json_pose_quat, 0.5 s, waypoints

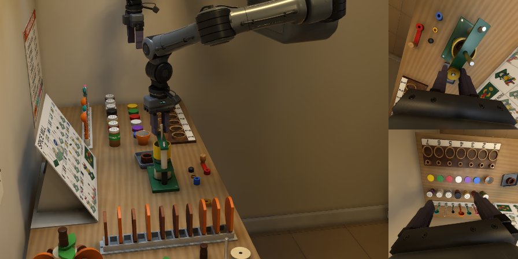R 361 -534 344, 0 0 -100, 0 100 0, 94. L 444 -50 166, 0 0 -100, 100 9 0, 29. Base. Camera 1014 1463 868, -38 -83 -40, -91 41 1
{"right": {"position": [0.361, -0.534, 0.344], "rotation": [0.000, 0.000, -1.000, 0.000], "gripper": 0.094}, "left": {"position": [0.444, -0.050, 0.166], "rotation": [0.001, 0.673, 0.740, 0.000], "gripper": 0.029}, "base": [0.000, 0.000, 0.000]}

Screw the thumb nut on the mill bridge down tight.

{"left": {"position": [0.445, -0.049, 0.166], "rotation": [0.001, 0.952, 0.305, -0.001], "gripper": 0.000}}
